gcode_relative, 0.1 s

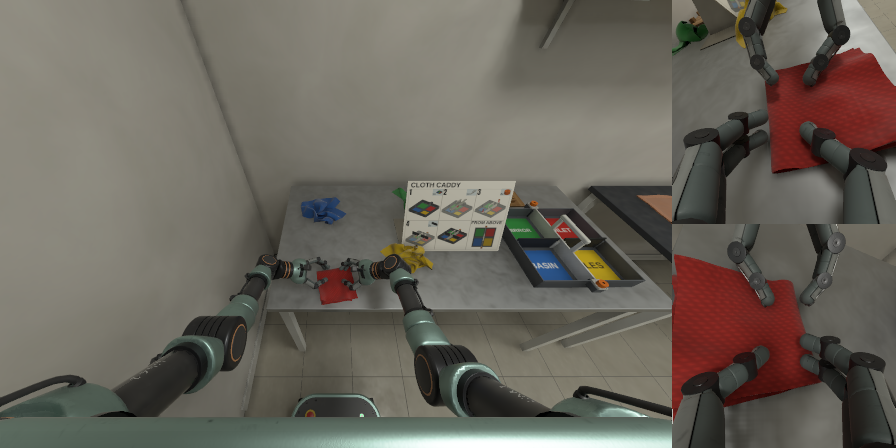R 557 -33 826, 28 67 -69, 93 0 38, 30, tips 0 -23 145, 12 24 146, -12 24 147. L 565 45 824, 23 -80 -56, -93 0 -38, 31, tips 0 24 145, 12 -24 147, -12 -24 147. Base. Head 0 49. Camera 131 0 1610, 66 0 -75, 0 -100 0

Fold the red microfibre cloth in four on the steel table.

T1 G91 G1 X0.0 Y0.0 Z0.0 A0.0 B0.0 C0.0 S32.6
T2 G91 G1 X0.0 Y0.0 Z0.0 A0.0 B0.0 C0.0 S31.7
